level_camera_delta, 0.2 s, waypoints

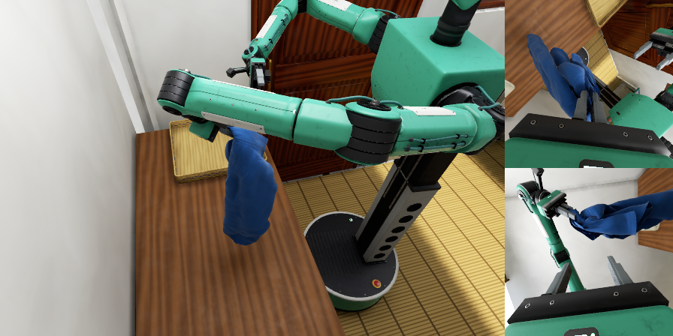R 28 558 823, 9 2 -100, -6 100 2, 68. L -50 520 594, 47 81 36, 43 -56 71, 8. Base. Camera 1944, 1 75 67, 100 -1 0

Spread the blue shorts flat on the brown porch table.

R506502481505511512500 L500499500500500500497
